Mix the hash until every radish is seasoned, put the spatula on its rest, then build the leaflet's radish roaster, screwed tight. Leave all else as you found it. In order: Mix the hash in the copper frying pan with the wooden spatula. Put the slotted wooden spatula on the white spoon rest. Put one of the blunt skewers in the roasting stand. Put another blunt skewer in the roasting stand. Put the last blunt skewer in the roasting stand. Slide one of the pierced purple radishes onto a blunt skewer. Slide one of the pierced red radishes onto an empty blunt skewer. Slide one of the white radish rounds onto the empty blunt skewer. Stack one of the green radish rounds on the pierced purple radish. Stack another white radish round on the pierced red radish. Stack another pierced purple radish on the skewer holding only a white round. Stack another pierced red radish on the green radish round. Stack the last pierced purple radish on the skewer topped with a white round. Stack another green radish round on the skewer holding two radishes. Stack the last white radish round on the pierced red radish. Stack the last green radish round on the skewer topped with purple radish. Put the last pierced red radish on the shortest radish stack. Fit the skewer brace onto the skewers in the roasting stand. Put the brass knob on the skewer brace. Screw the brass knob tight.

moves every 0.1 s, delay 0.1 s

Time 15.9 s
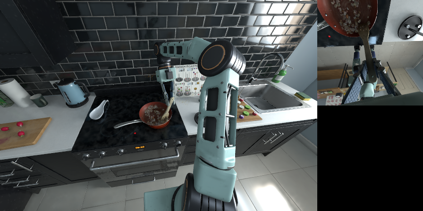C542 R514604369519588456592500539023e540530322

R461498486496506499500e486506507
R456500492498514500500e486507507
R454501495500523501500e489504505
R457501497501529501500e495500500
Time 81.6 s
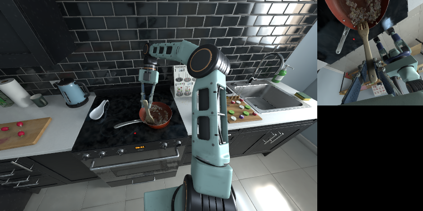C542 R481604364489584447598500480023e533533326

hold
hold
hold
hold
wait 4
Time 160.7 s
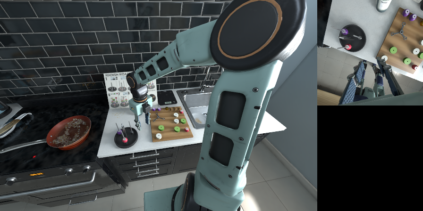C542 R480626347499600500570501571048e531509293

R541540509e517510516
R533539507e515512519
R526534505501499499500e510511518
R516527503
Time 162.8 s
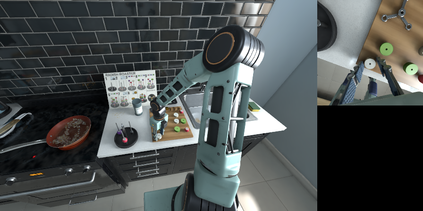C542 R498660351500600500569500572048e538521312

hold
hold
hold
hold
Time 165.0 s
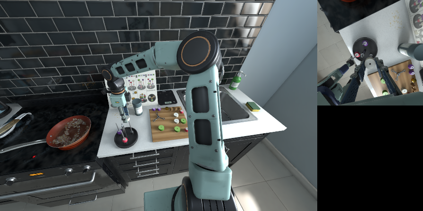C542 R449622358500600500501500600035e523525318

hold
hold
hold
R507506500
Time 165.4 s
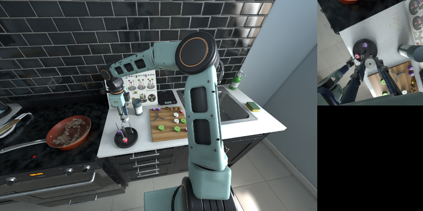C542 R448622359500600500501500600035e522525318

R513511501
R512513501
R506514501
R502519500
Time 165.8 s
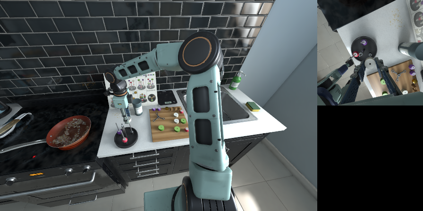C542 R452626359500600500501500600035e524525318

R500526500
R500534500e496514514
R500540500e496517517
R500539500
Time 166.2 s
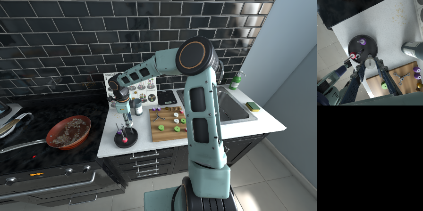C542 R453637359500600500501500600035e523529322

R500533500
R501524500
R500515500500500500512
R500507500
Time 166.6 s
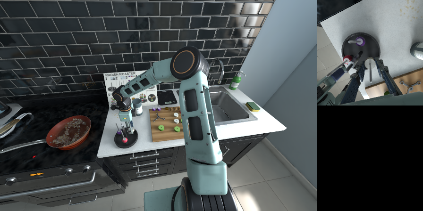C542 R453652359500600500500500600035e521535328

R500502500
hold
hold
hold
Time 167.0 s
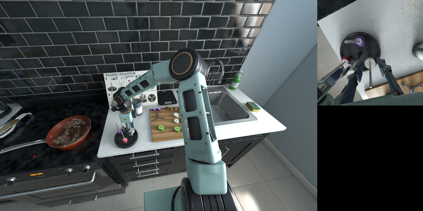C542 R453654359500600500500500600047e520536328

R500485500
R500468500
R500451500
R502443500500500500505e512479480
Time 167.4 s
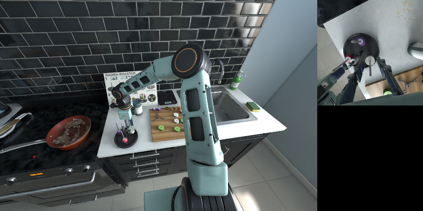C542 R453645359500600500501500600047e521533326

R510445501e516480479
R523454504e520481479
R541472507499501500500e527483480
R556493510499502500500e532488482
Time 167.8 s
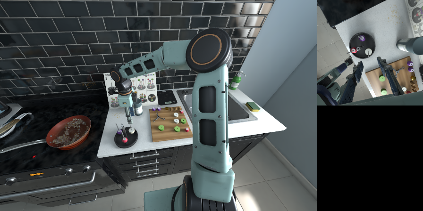C542 R460623360499600501501499600052e528523316

R561512511500502499500e532494487
R558524511500502499500
R555533510
R550538509500502500500
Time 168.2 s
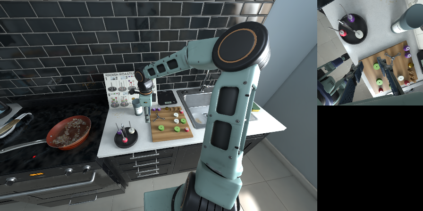C542 R485629364500600500504500600052e542520310

R543538508
R534534506500501499500
R522528504
R510522502
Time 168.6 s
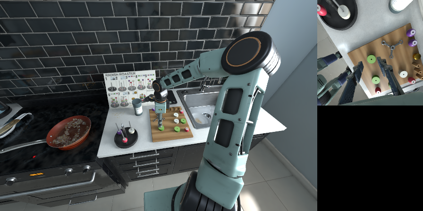C542 R502645367500600500506500600052e550524312

R503511500
hold
R500499500
hold
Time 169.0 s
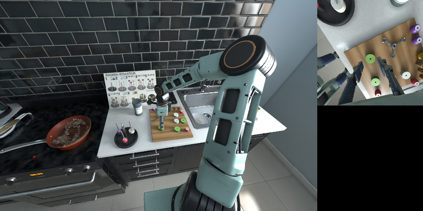C542 R504649367500600500506500600052e551526315

hold
R499507501
R499515502e502510510
R499519502
R499519501
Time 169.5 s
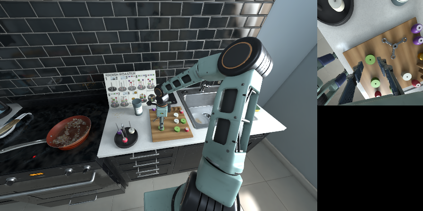C542 R503652368500600500506500600052e551528317

R499516500
R500512500
R501506500
hold
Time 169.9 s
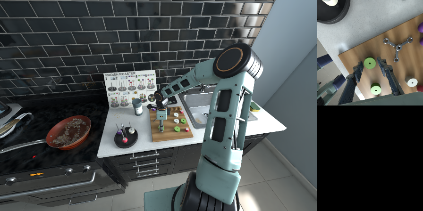C542 R503659368500600500506500600052e551532320

hold
R500500500500500500483
hold
hold
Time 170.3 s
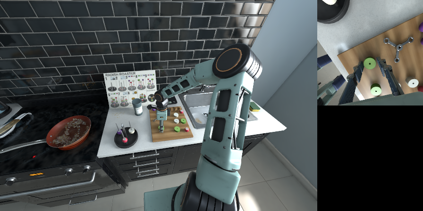C542 R503660368500600500506500600045e550532321

hold
hold
hold
R499485500
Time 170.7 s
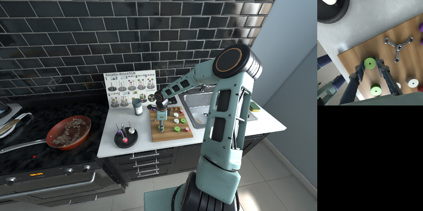C542 R503660368500600500506500600039e550532321

R496468499
R483455497500501500500
R468451495
R458450493e482485488
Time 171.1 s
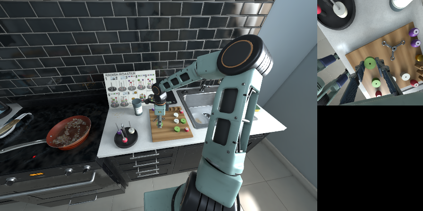C542 R498645367500600501506499600039e549526315

R455453492499501500500
R450457492
R446465491
R440479490
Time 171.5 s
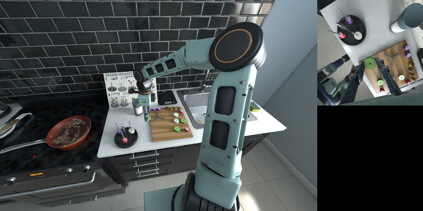C542 R478625364500600500507500600039e540520311

R436492489500501500500
R434500489e463515520
R435501489500501501500
R441502490
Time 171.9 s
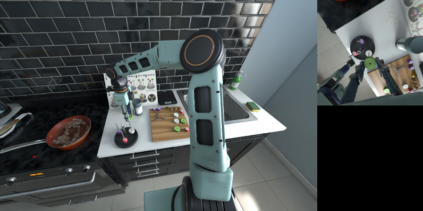C542 R451622360501600500508500600039e525524317

R448502491
R461501493
R474500496
R489500499
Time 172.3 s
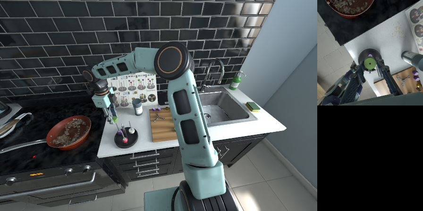C542 R431623356501600500509500600039e509530322

R497500500
hold
hold
hold
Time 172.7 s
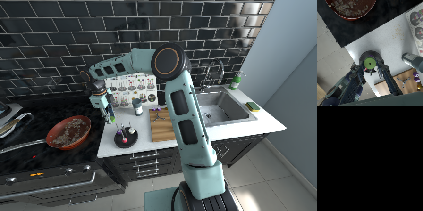C542 R429623356500600500509500600039e507531322

R507505499
R514510498
R513511499
R508511500
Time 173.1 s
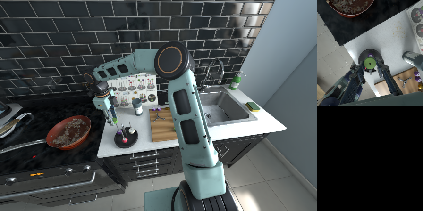C542 R432625356500600500509500600039e509530322

R503514500
R501518500
R500526500e498511509
R500533501e497514512
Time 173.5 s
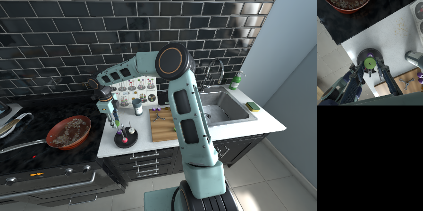C542 R434632356500600500509500600039e510531323

R500533501
R500528500
R500520500
R500513500500500500511
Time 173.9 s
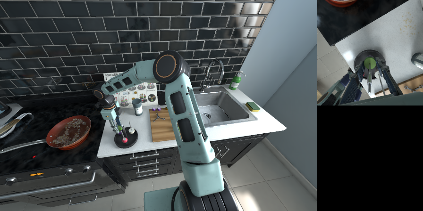C542 R434646356500600500509500600039e508537327

R500506500
hold
R501500500
hold
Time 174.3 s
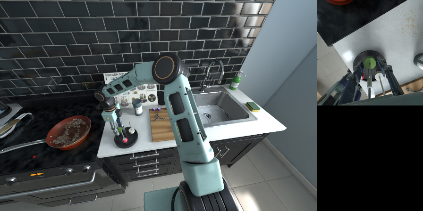C542 R434648356500600500509500600051e507538328

hold
hold
hold
R500486500
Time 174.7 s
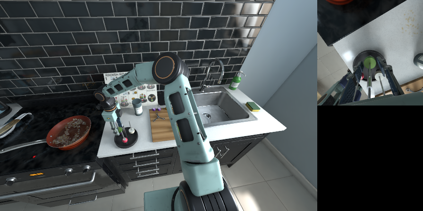C542 R434648356500600500509500600051e507538328

R500469500
R500452500
R503445500500501500497e512481485
R520455505500504500500
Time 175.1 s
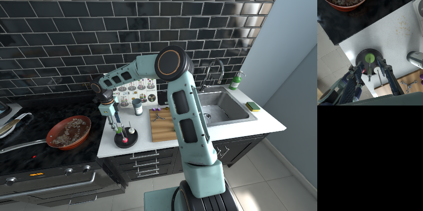C542 R434633356500600500509500600051e509533324

R541473511500507500500
R555487516499509500500
R560495518499510500500
R561499518500511499500e535488487
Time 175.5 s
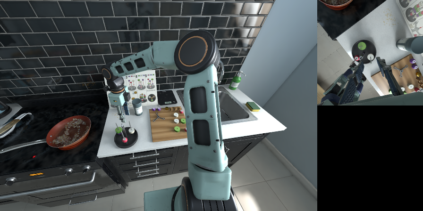C542 R452622361499600500520500598048e521524317

R562501518500511499500
R562506517499510499500
R561512517499510499500
R560518517500510499500
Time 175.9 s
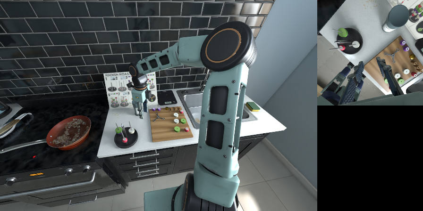C542 R479624368500600500535500594048e535520311

R557521517500509500500
R558523516500509500500e525507501
R558523516500509499500e525509502
R558523517501509499500e523510503
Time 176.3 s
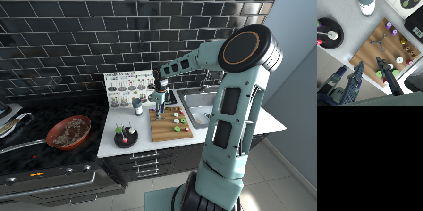C542 R504633375499600500548501588048e546521310

R556523516501509499500
R550523514500508500500
R542522512500507500500
R528521508
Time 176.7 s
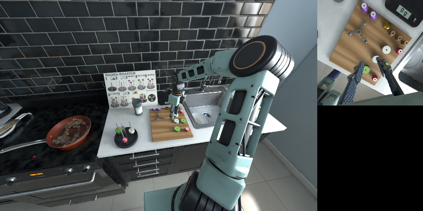C542 R527643381499600499559501581048e556526311

R512518504501501499500
R503511501
hold
hold
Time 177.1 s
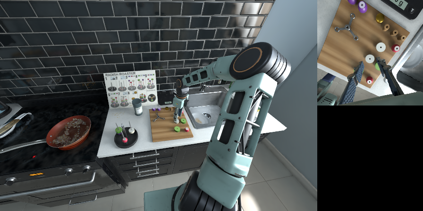C542 R533649382500600500560500580048e559530314

hold
hold
R499507501
R498515501
R499519501
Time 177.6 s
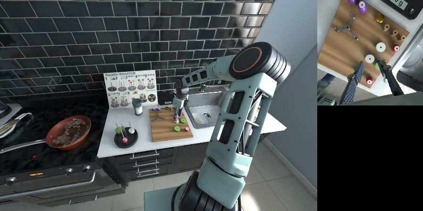C542 R533650382500600500560500580048e559530315

R500519501
R500515500
R499512500
R500506500
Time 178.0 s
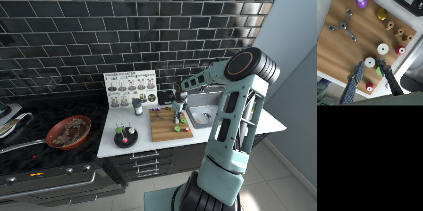C542 R532658383500600500560500580048e559533318

hold
hold
R500500500500501500484
hold
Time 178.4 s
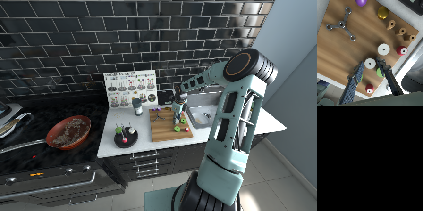C542 R532659383500600500560500580048e559534319

hold
hold
hold
hold
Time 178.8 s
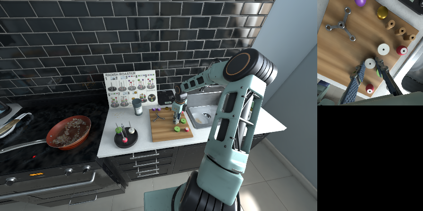C542 R532659383500600500561500579036e559534319

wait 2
R500487500e503496494
R497473498e501489488
R483465492
R466465485499501500500
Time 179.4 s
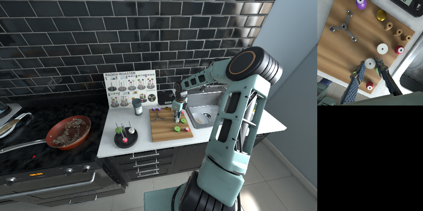C542 R532654382500600500561500579036e559532316

R455468480499502500500
R451472478499502500500
R451475477499502500500
R450475477499502500500e479485488
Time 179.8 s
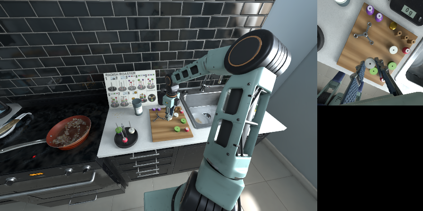C542 R514640375500600500563499578036e550522310

R450474478500502501500e480487489
R450474478500502501500e479489489
R449476478499502501500
R448478477499502500500
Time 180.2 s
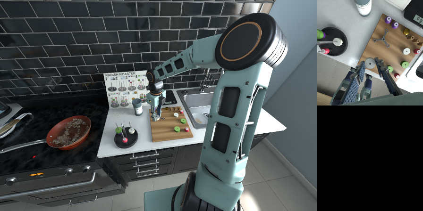C542 R493629365500600501565499576036e540516304

R447485476499503500500
R446492476500503501500
R445498476500502501500
R446501476500502501500e476507511
